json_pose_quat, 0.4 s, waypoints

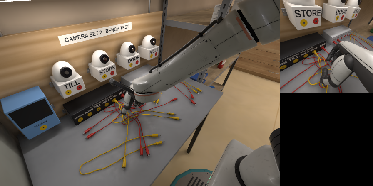R 640 107 857, 33 27 -91, 54 -84 -5, 18, tips 24 39 155, 24 95 157, 8 62 105, -14 58 93, -30 56 85. Base. Camera 240 401 1344, 55 -55 -63, -71 -71 0
{"arm": {"position": [0.640, 0.107, 0.857], "rotation": [0.085, -0.938, -0.271, -0.199], "gripper": 0.018, "thumb": [0.024, 0.039, 0.155], "index": [0.024, 0.095, 0.157], "middle": [0.008, 0.062, 0.105], "ring": [-0.014, 0.058, 0.093], "little": [-0.030, 0.056, 0.085]}, "base": [0.000, 0.000, 0.000]}

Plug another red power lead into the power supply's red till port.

{"arm": {"position": [0.631, 0.207, 0.855], "rotation": [0.100, -0.893, -0.390, -0.199], "ring": [-0.014, 0.057, 0.093], "little": [-0.030, 0.056, 0.084]}}
